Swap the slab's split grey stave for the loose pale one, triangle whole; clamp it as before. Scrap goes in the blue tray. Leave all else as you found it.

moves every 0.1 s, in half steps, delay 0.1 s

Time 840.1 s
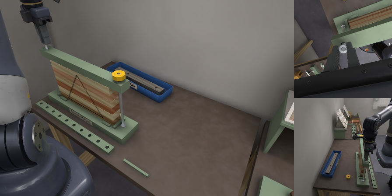C539 R401576426500600500581500441018e421496347

R501508498
R501512498
R501498498
hold
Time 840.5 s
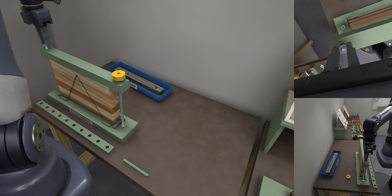C539 R400577426500600500581500441018e421496347

hold
hold
hold
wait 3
R501502496
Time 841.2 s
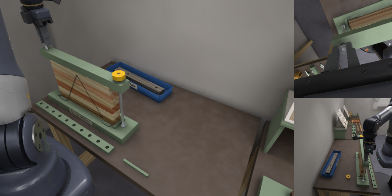C539 R401577426500600500581500441018e421496347

hold
R501502498
R500502500
R501502498
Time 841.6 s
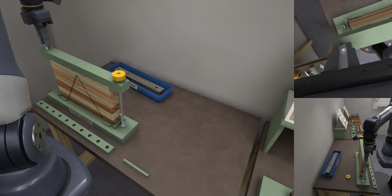C539 R400578426500600500581500441018e421496347

R501504498
hold
R503500500
hold
R503502500
hold
R502502497
R501502498
R500502500
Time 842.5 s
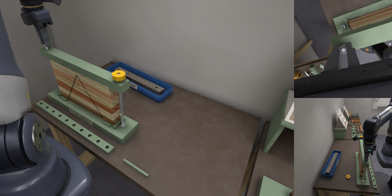C539 R400578426500600500581500441018e421496347

R501500498
R503502500
hold
R502504497
hold
R502504497
